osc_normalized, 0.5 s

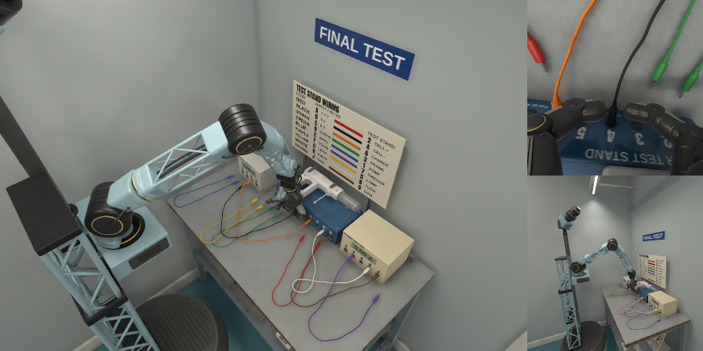R 727 -146 48, 10 1 -100, -9 100 1, 20, tips 0 -23 158, 30 124 157, 0 20 160, -30 125 157. Camera -34 -911 1326, 45 56 -69, 76 -65 -4

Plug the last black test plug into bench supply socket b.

[0.009, 0.004, 0.026, 0.000, 0.000, 0.000, 0.74, 0.000, 0.000, 0.000, 0.000, 0.000, 0.000, 0.000, 0.000, 0.000, 0.000, 0.000, 0.000]
